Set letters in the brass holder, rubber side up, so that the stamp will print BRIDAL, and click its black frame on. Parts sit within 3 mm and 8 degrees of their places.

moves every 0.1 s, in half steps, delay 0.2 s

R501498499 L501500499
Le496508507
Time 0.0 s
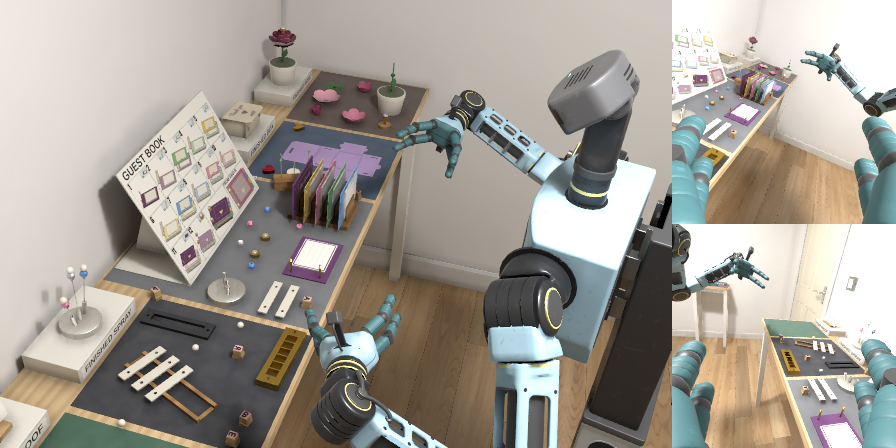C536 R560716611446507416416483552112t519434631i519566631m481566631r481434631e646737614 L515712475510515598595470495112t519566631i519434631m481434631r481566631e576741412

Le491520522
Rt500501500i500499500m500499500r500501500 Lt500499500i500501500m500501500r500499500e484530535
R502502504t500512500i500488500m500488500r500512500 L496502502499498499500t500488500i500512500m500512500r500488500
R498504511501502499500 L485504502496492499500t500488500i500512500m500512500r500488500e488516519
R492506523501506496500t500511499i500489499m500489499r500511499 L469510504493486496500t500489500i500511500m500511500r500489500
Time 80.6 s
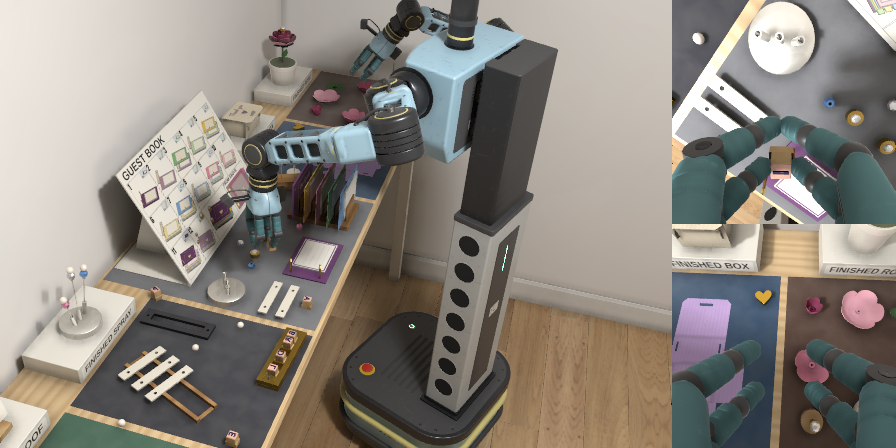C536 R531738763444582513524501597033t519476631i519524631m481524631r481476631e632720771 L473758577499600493453505588000t519504631i519491630m481483631r481512631e540672554

L532528344494434500500e528510499
L531528346494438500500e517516497
L531528352494444500500e507518495
L530526362496450499500e497520494
L525524379496460499500e490524493
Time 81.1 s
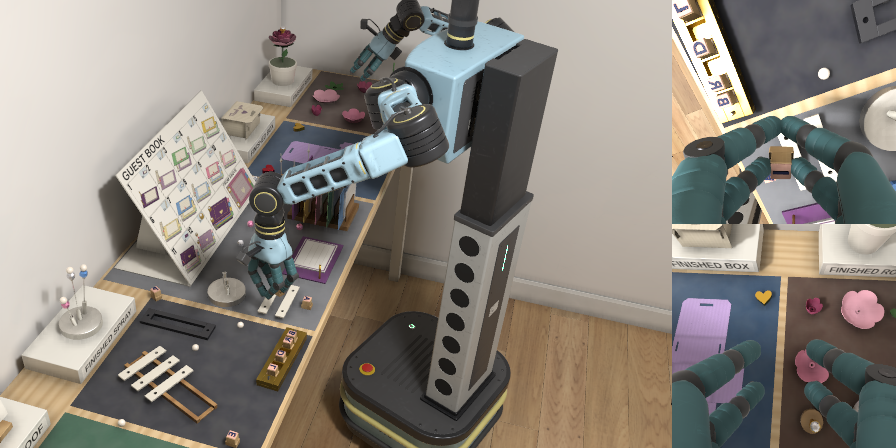C536 R532738762444582513524501597033t519476631i519524631m481524631r481476631e632720771 L480764545502600491417507556000t519504631i519491631m481483631r481512631e546674554

L519524403497468500500
L513526433497480500500
L507526460497488500500
L501518482
L500508494
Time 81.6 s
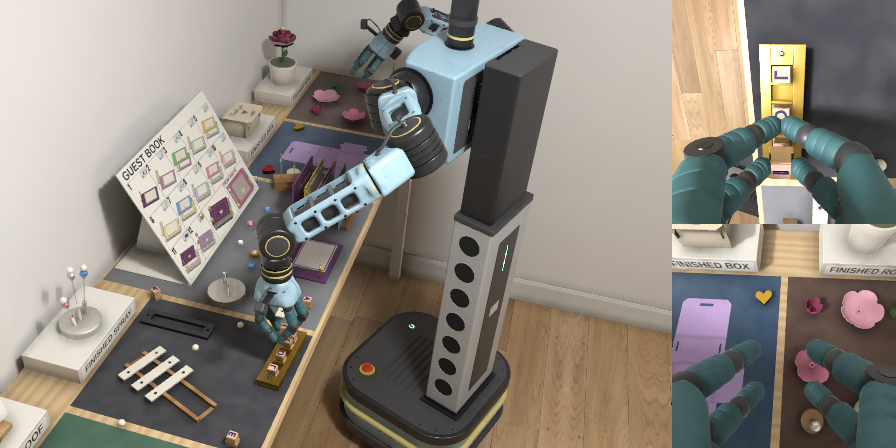C536 R532738762444582513524501597033t519476631i519524631m481524631r481476631e632720771 L484769523505599491406508532000t519504631i519491631m481483631r481512631e544679553

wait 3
Lt500499499
hold
L502498504
Lt500498499
hold
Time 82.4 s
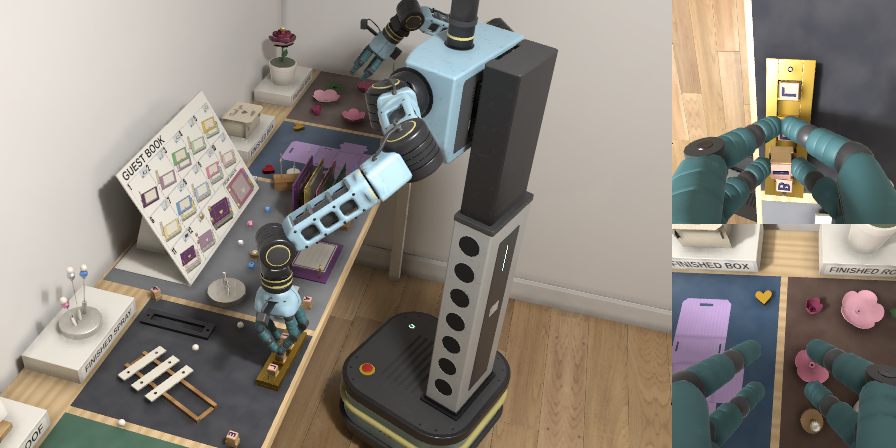C536 R531738762444582513524501597033t519476631i519524631m481524631r481476631e632720771 L484771521505599490405508531000t519505631i519492631m481483631r481512631e543679552

hold
L500508500499500501500
L497516500497502500500
L497522500
L499522501
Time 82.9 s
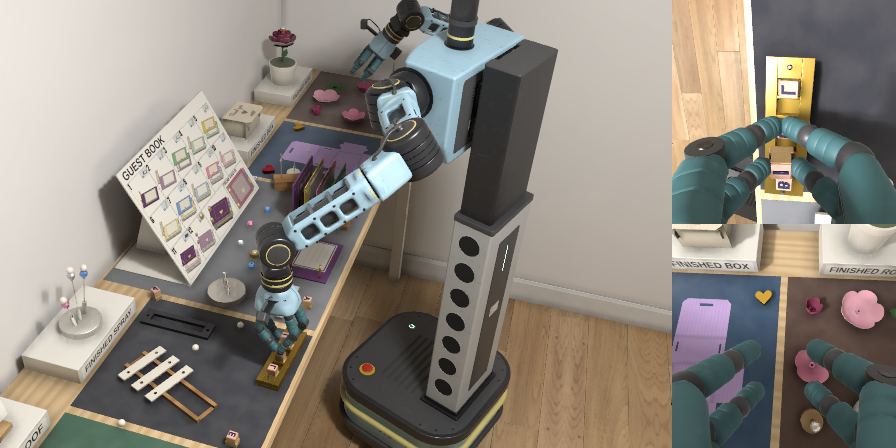C536 R532738762444582513524501597033t519476631i519524631m481524631r481476631e632720771 L484772522505599490405508531000t519505631i519492631m481483631r481512631e543679552

L500520503499500501500
L501516501
L503508503
L503502506
L500500506
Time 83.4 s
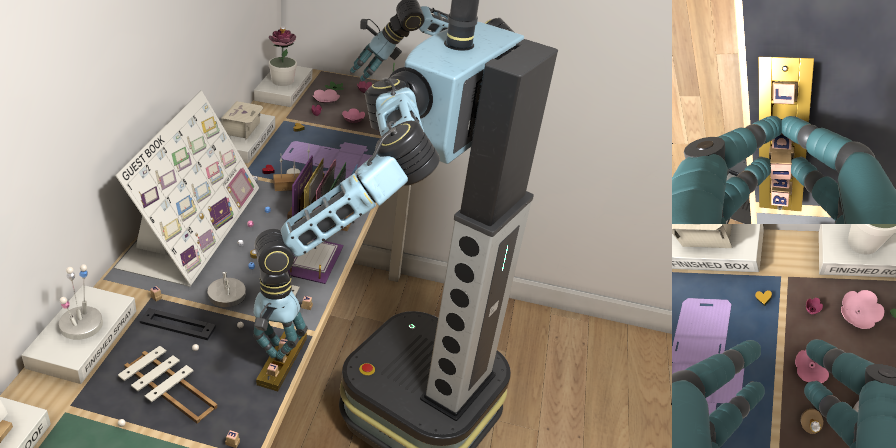C536 R531738762444582513524501597033t519476631i519524631m481524631r481476631e632720771 L484776522505599489405508532000t519505631i519492631m481483631r481512631e541681552

L499500504
L499502501503500500500
L500504500506500503500
L501508496513500504500
L504510493519500506500
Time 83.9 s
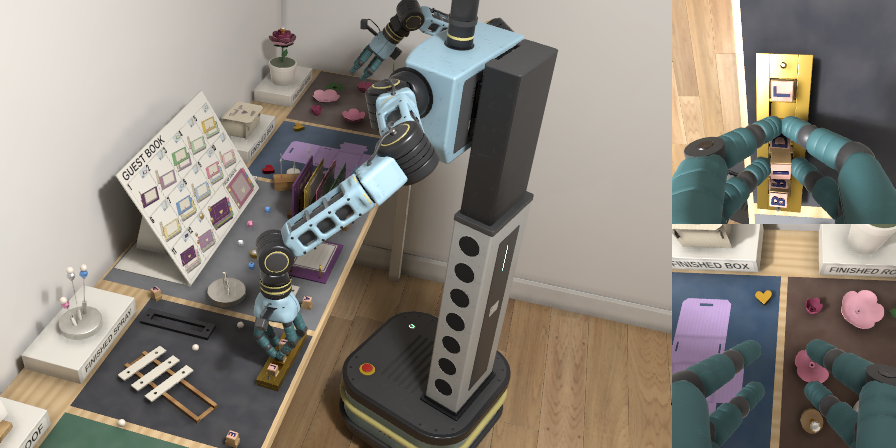C536 R532738762444582513524501597033t519476631i519524631m481524631r481476631e632720771 L484777522505599489405508532000t519505631i519492631m481483631r481512631e541681552

L504512493520500508500
L504512493516500506500
L503510497510500504500
hold
hold
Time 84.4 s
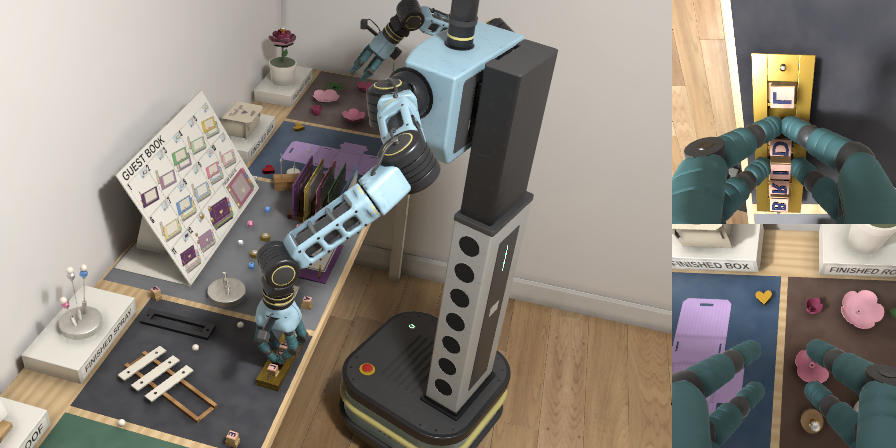C536 R532738762444582513524501597033t519476631i519524631m481524631r481476631e632720771 L484779521500600501405500532000t519505631i519492631m481483631r481512631e542686551

hold
hold
Lr500495498
Lt500503500i500498500m500502499r500499499
Lt500513501i500490501m500497500r500506500
Lt500519501i500484501m500493500r500511500
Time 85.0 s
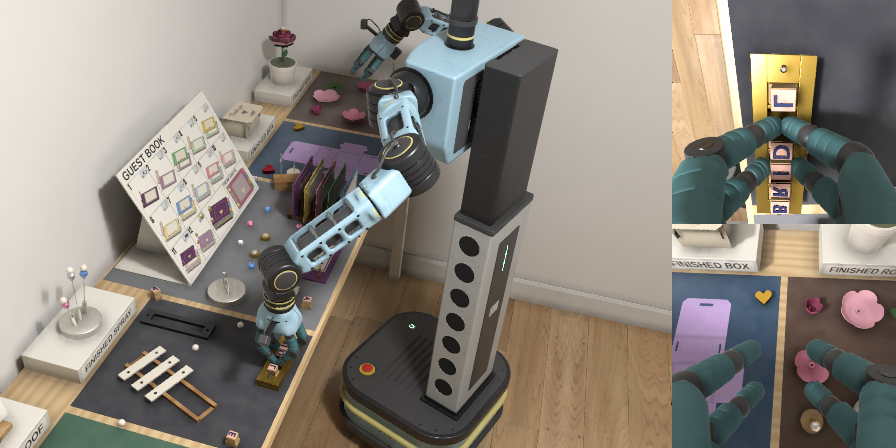C536 R532738762444582513524501597033t519476631i519524631m481524631r481476631e632720771 L484779521500600502405500532000t519505631i519492631m481483631r481512631e542687551

Lt500516500i500486500m500493500r500512500
Lt500512500i500489500r500508500
Lt500505500i500493500
L501498499t500501500r500501500
L501496499t500499500i500499500
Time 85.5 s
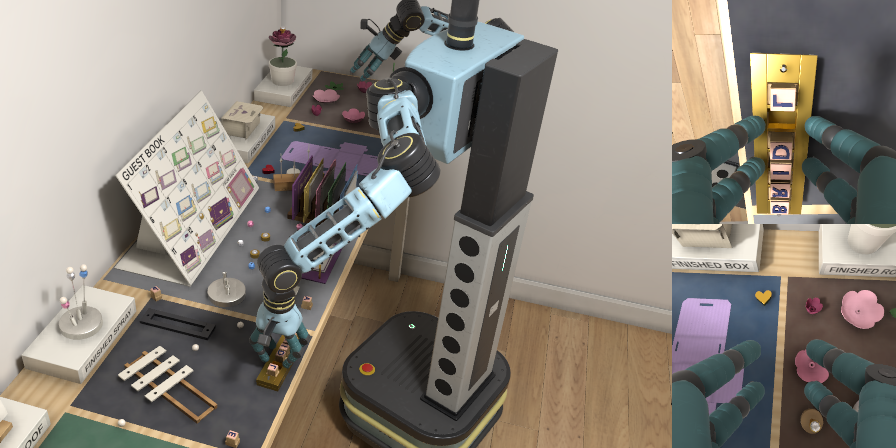C536 R532738762444582513524501597033t519476631i519524631m481524631r481476631e632720771 L484780521500600502405500532035t519526631i519475631m481476631r481525631e542687551

L503480500500496500500t500498500i500501500
L504464501500490500500i500502500e517488502
L510454510496468502500e520464505
L516454518493446502500e508426512
L524462533490422502500e485392522
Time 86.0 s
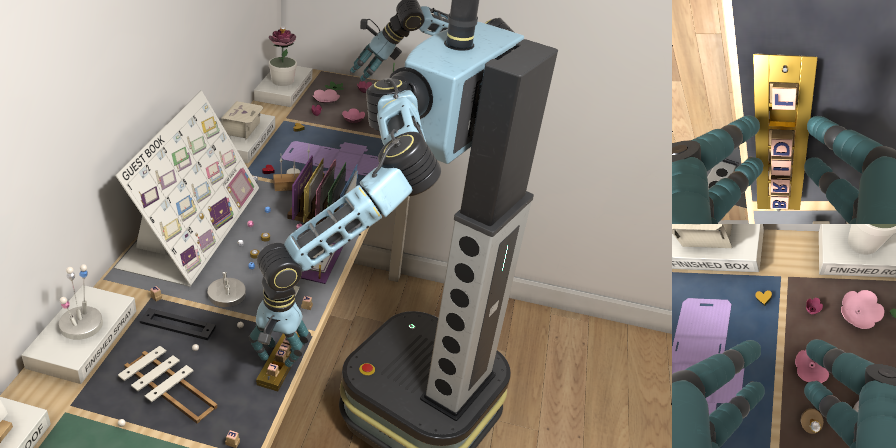C536 R531738762444582513524501597033t519476631i519524631m481524631r481476631e632720771 L484776521500600502404500529034t519524631i519475631m481475631r481525631e544684552

L529470543490408499500e474390528
L530480550489400498500
L530484553490396496500
L529488551491396495500
L528490553490394493500
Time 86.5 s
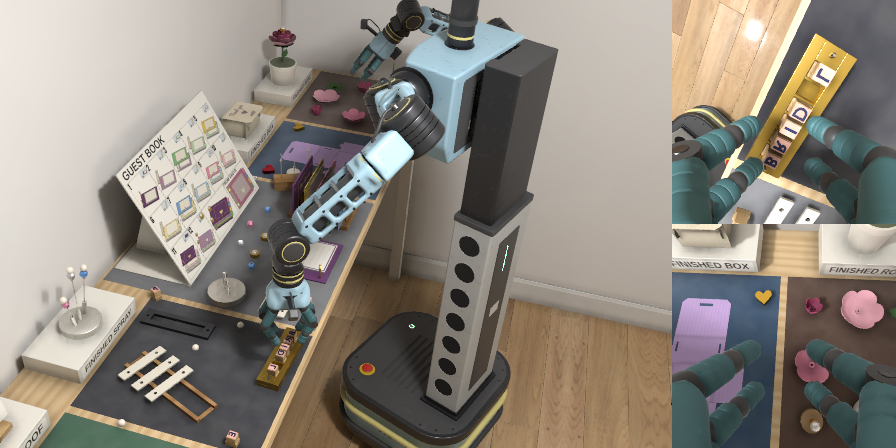C536 R532738762444582514524501597033t519476631i519524631m481524631r481476631e632720771 L489769528501600494404500471033t519524631i519475631m481475631r481525631e540664557

L523494554491394492500e457458526
L520496554493394490500
L518498555495396487500
L518498555498396487500
L515498555498396487500
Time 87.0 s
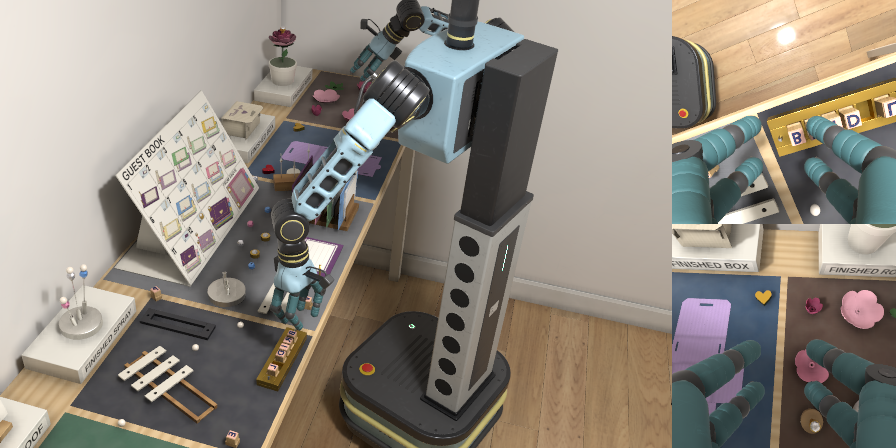C536 R531738762444582513524501597033t519476631i519524631m481524631r481476631e632720771 L494768539512599492450499413033t519524631i519475631m481475631r481525631e532654563

L513498553501396487500e475492509
L511498553501396487500e482498505
L511498553504396487500
L509500555507396487500
L508500553508396488500
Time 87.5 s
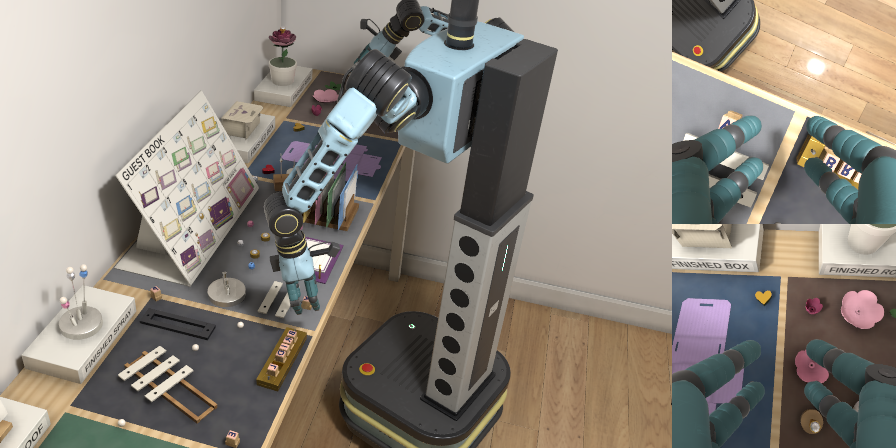C536 R531738762444582513524501597033t519476631i519524631m481524631r481476631e632720771 L497768552523597507530499405033t519524631i519475631m481475631r481525631e526652565

L508502553508400491500
L508504551510406493500e511500497
L506506546510416495500e515502495
L504510539508430497500e515506492
L504518528506448497500
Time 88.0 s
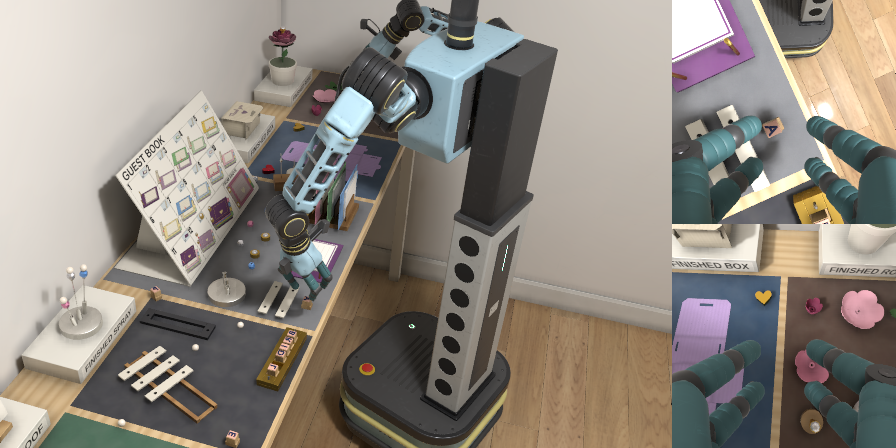C536 R531738763444582513524501597033t519476631i519524631m481524631r481476631e632720771 L498768563519595526582500442033t519524631i519475631m481475631r481525631e526652565

L503524517504468498500
L503520508503484500500
hold
L501504499500498500500
hold
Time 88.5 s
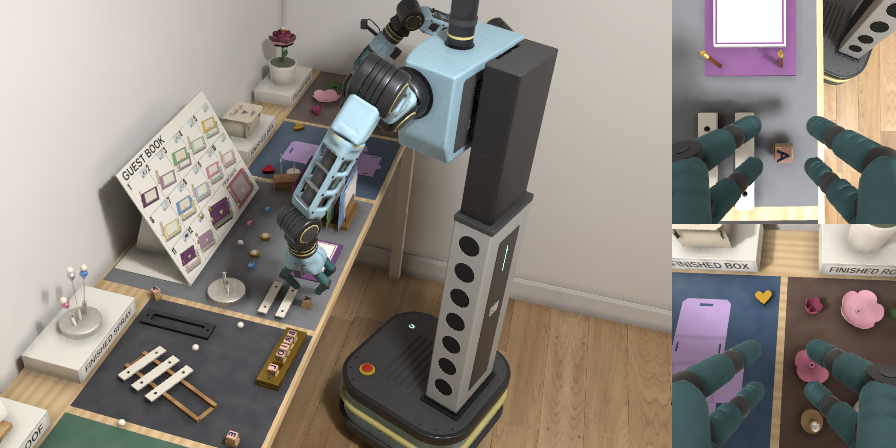C536 R531738762444582513524501597033t519476631i519524631m481524631r481476631e632720771 L498772568511593534595500470033t519524631i519475631m481475631r481525631e526654564

hold
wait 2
L501510501500498500500
L502522504500496500500
L502532504
L500534503
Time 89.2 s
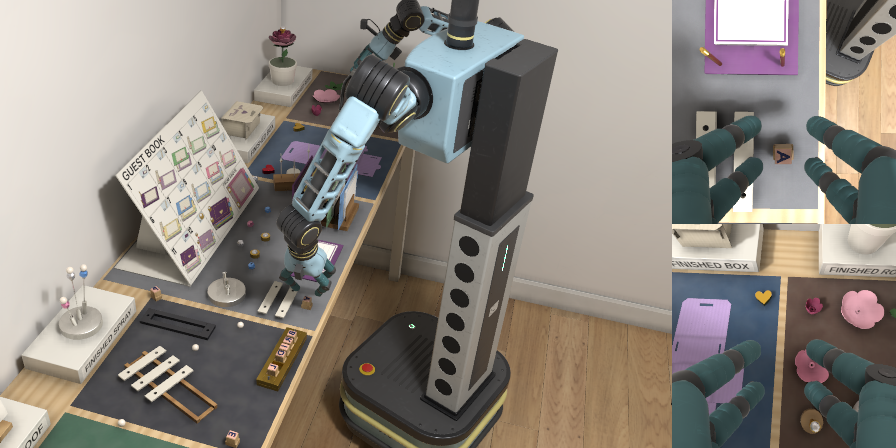C536 R532738763444582513524501597033t519476631i519524631m481524631r481476631e632720771 L498773568511593534596500471033t519524631i519475631m481475631r481525631e525655563

L501528501
L501522501
hold
hold
hold
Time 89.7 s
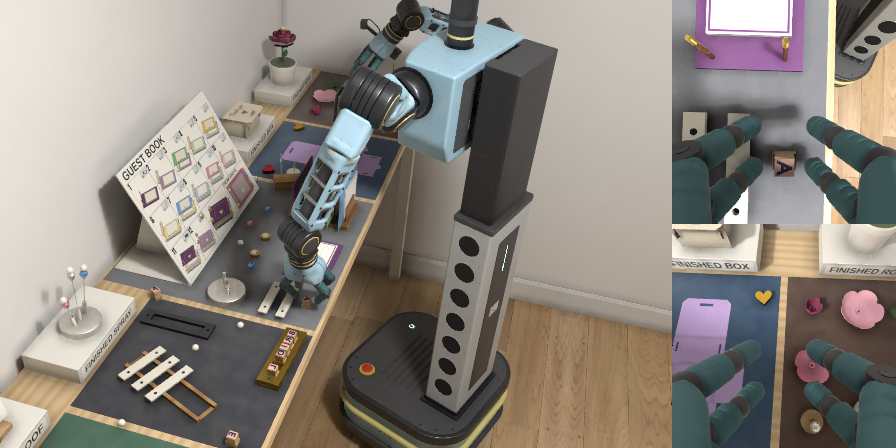C536 R531738762444582513524501597033t519476631i519524631m481524631r481476631e632720771 L498779568510593534596500472033t519524631i519475631m481475631r481525631e523659562

L503500500
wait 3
Lt500495500i500505500m500505500r500494500
hold
Lt500495500i500505500m500505500r500494500
Lt500495500i500505500m500505500r500494500
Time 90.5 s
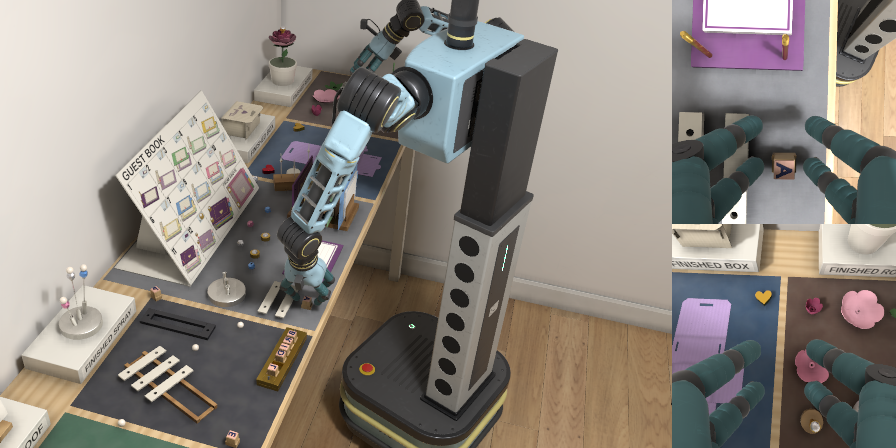C536 R531738762444582513524501597033t519476631i519524631m481524631r481476631e632720771 L498780568510593534596500472026t519521631i519479631m481478631r481521631e523659561

Lt500495500i500505500m500505500r500494500
Lt500494500i500505500m500505500r500494500
Lt500494500i500505500m500505500r500494500
Lt500494500i500505500m500501500r500499500
Lt500494500i500505500m500500499
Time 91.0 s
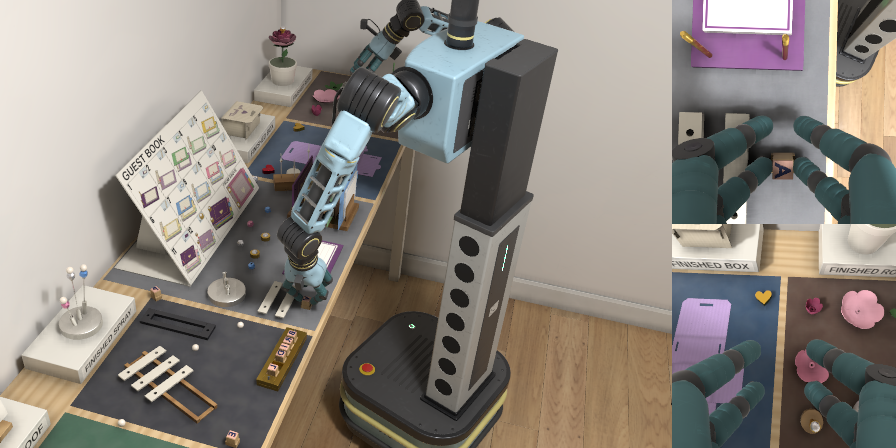C536 R531738762444582513524501597033t519476631i519524631m481524631r481476631e632720771 L498780568510593534596500472011t519513631i519485631m481484631r481514632e523659561

Lt500494500i500505500
Lt500495500i500505500r500499499
Li500505500
L501496499i500503500m500500501r500498499
L501482499501502501500t500496498i500505498m500505499r500493498
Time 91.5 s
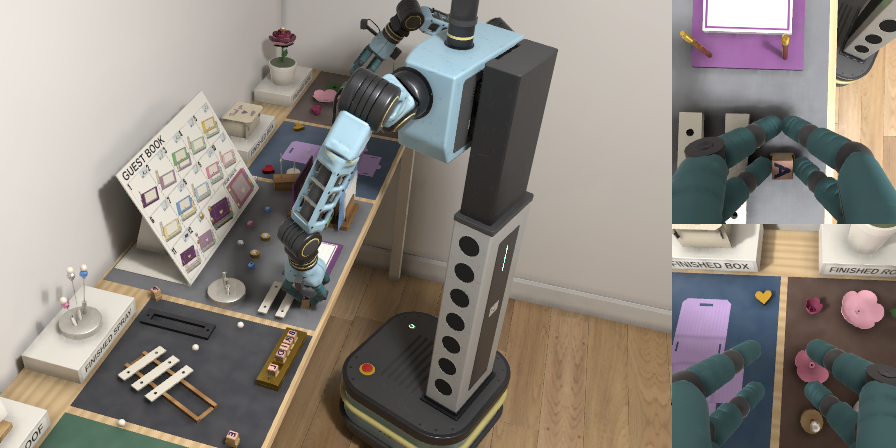C536 R531738762444582513524501597033t519476631i519524631m481524631r481476631e632720771 L498780568510593534596500472000t519505632i519492632m481483631r481515631e523659561

L503464497501510501500
L502452489501532501500t500495498i500505497m500506498r500493498
L500448476501556501500e512480511
L497454459503580500500e504494504
L495464446504594498500
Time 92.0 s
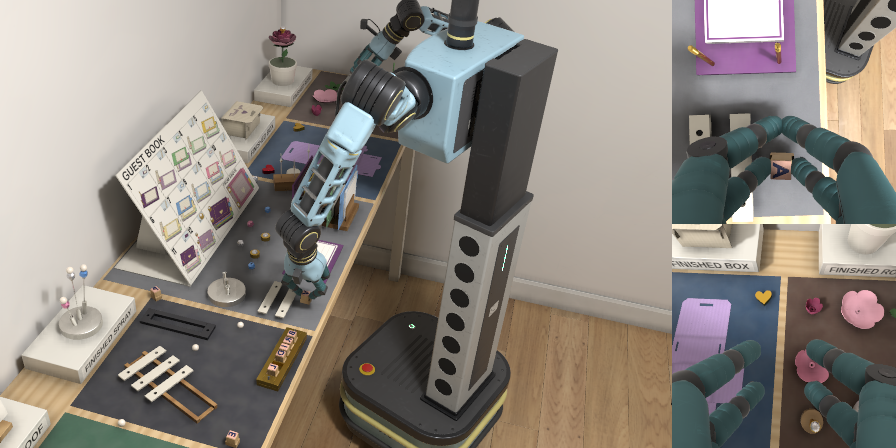C536 R532738763444582513524501597033t519476631i519524631m481524631r481476631e632720771 L498773566515593533591501458000t519504631i519492631m481483631r481513631e525655563

L492474438504602498500
L490482437504604498500
L489488438504606498500t500497498
L489492438503606497500i500505498e480516495
L488496440503606497500
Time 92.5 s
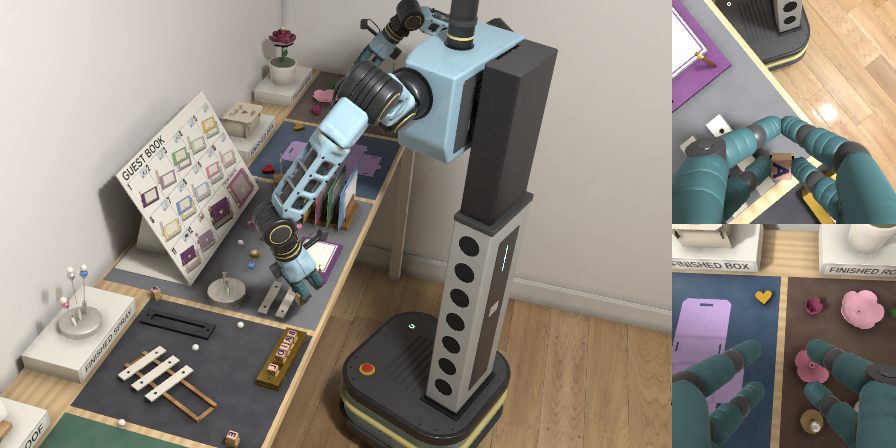C536 R531738762444582513524501597033t519476631i519524631m481524631r481476631e632720771 L497767554534592518541503409000t519504631i519491631m481483631r481513631e522657563

L486496438503606497500t500498499
L484498441501606496500
L482498443500606497500
L481500444500606497500i500504498e497498503
L481500444498606496500e503496503
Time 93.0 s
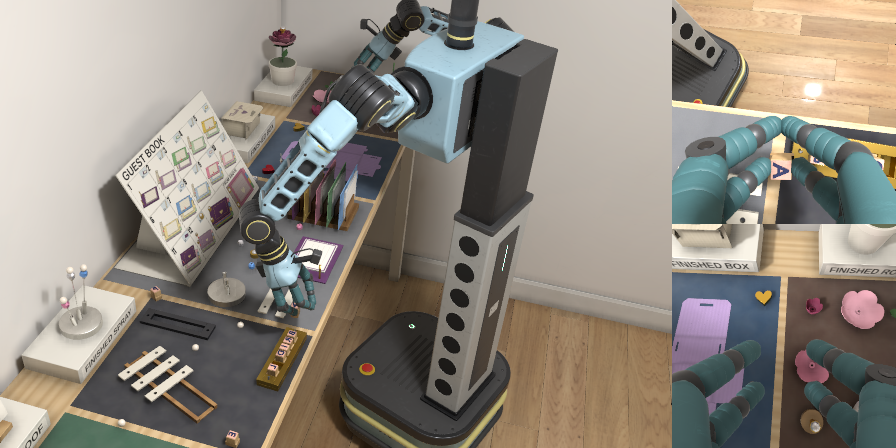C536 R531738762444582513524501597033t519476631i519524631m481524631r481476631e632720771 L493767539539591487459505409000t519504631i519492631m481483631r481513631e519659563

L478500444498606496500
L478498444497606497500
L477498443497606497500
L477500443497606497500
L477500446497602497500
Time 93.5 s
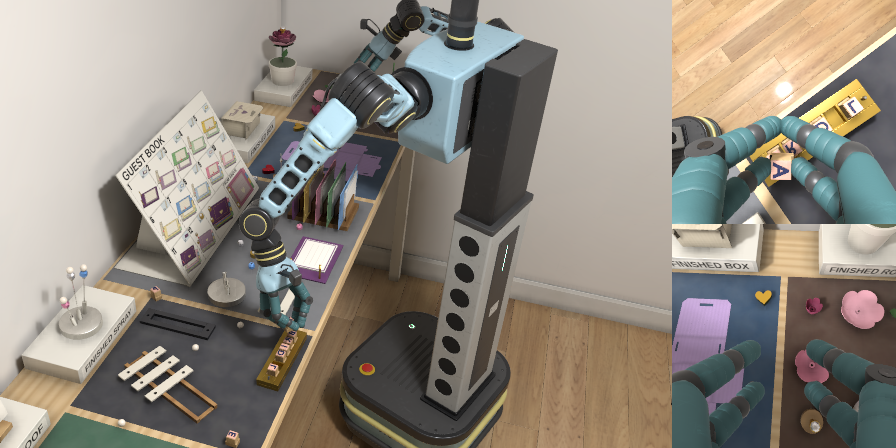C536 R531738762444582513524501597033t519476631i519524631m481524631r481476631e632720771 L488767528525590464411507455000t519504631i519492631m481483631r481513631e520657564

L477500446496598499500t500498499e518492498
L478500450497586500500e518496495
L481504455497574500500e515502492
L487512467499552501500
L493518478499534501500
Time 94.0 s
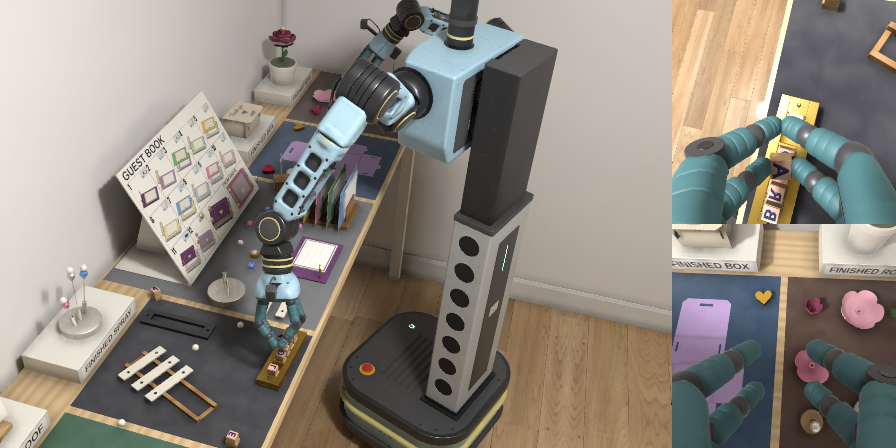C536 R531738762444582513524501597033t519476631i519524631m481524631r481476631e632720771 L483767516498589454402509520000t519505631i519492631m481483631r481513631e522656563

L497514489
L498508496
L501502499500502500500
Lt500498499
Li500503498
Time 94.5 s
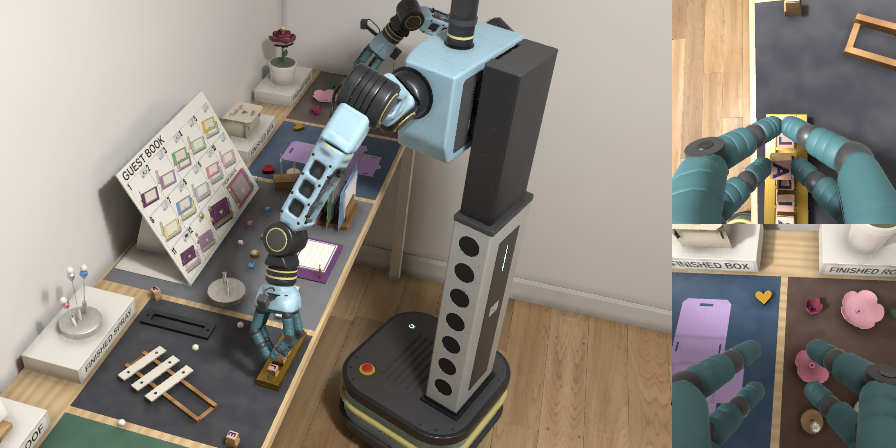C536 R531738762444582513524501597033t519476631i519524631m481524631r481476631e632720771 L481770513491589454407509535000t519505631i519492631m481483631r481513631e522658562

L501498501
L501502501
L499512501497498500500
L499518501494498500500
L499522501
L499520501
L501516501
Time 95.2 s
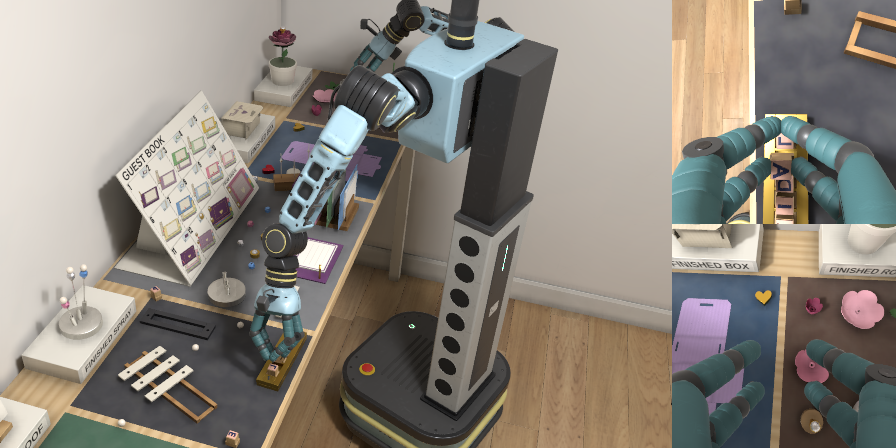C536 R531738762444582513524501597033t519476631i519524631m481524631r481476631e632720771 L481772514492588453406509534000t519504631i519491630m481483631r481513631e520660562

L503512503
L504506504
L503502506
L500500506
L499500501501500501500
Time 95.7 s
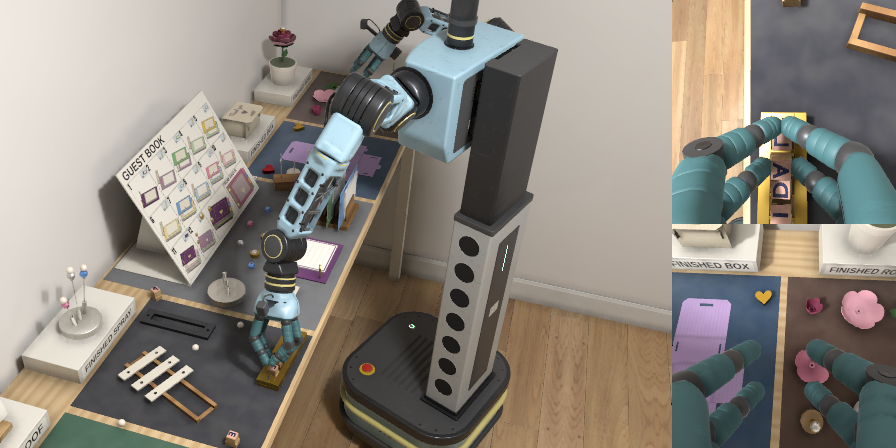C536 R531738762444582513524501597033t519476631i519524631m481524631r481476631e632720771 L481775514492587452406509534000t519504631i519491630m481483631r481513631e519661561

L500502500504500501500
L501506496509500503500
L504508493516500504500
L505510491519500506500
L504510490519500506500
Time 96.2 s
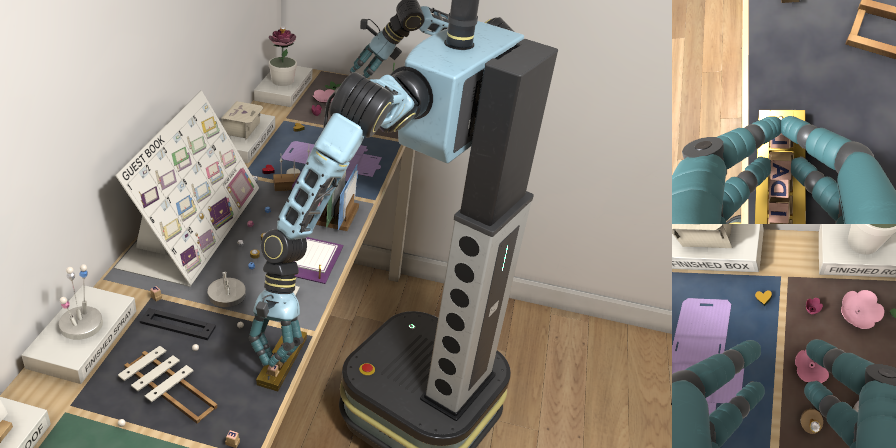C536 R531738762444582513524501597033t519476631i519524631m481524631r481476631e632720771 L481775514491589455406508534000t519504631i519491630m481483631r481512631e519662561

L504510493514500505500
hold
hold
hold
hold
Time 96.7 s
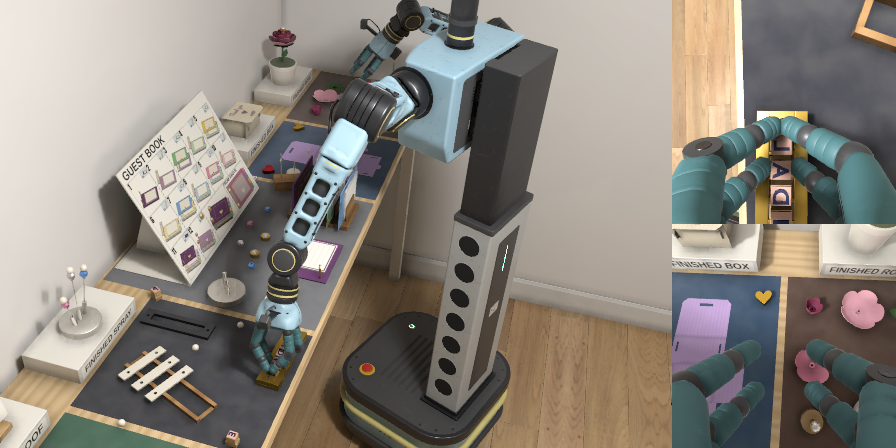C536 R532738762444582513524501597033t519476631i519524631m481524631r481476631e632720771 L481778513488593464406501534000t519504631i519491630m481483631r481512631e521664559

hold
Lt500501500i500501500m500504499r500497499
Lt500514501i500490501m500495500r500507500
Lt500527501i500477501m500486500r500518500
Lt500528500i500475501m500484500r500520500
Lt500518499i500482500r500518500
